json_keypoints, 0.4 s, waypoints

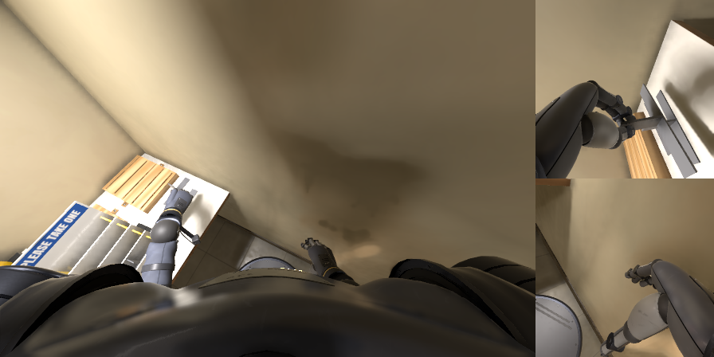R 174 -142 899, -6 12 -99, 100 8 -5, 96, tips 15 -12 123, 21 106 124, 4 106 125, -13 107 122, -28 104 102. L 400 349 924, 36 61 -70, -88 46 -5, 0, tips 15 -41 125, 24 -55 125, 7 -54 126, -10 -40 62, -21 -40 55. Base. Camera 117 -1 1585, 50 -1 -87, -2 -100 0
{"right": {"points": [180.7, -155.9, 1017.9, 116.2, -146.5, 901.6, 231.7, -137.7, 896.1], "thumb": [14.9, -12.0, 123.1], "index": [21.1, 105.7, 124.2], "middle": [3.9, 106.4, 125.3], "ring": [-12.6, 106.7, 121.6], "little": [-28.2, 104.4, 102.2]}, "left": {"points": [356.5, 275.8, 1008.2, 390.9, 354.0, 923.3, 408.6, 344.7, 924.2], "thumb": [15.2, -40.6, 124.7], "index": [24.1, -54.8, 125.1], "middle": [6.5, -54.5, 125.6], "ring": [-10.1, -40.1, 61.5], "little": [-21.2, -39.9, 55.5]}, "base": [0.0, 0.0, 0.000]}

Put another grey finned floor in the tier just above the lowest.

{"right": {"index": [21.1, 105.6, 124.3]}, "left": {"points": [318.5, 311.1, 1090.0, 353.3, 389.1, 1005.0, 371.0, 380.0, 1006.3], "thumb": [16.3, -55.6, 119.1], "index": [22.6, -48.0, 122.8], "middle": [5.4, -47.5, 122.4], "ring": [-10.0, -41.0, 58.1], "little": [-21.4, -41.1, 52.6]}, "base": [0.0, 0.0, -0.001]}
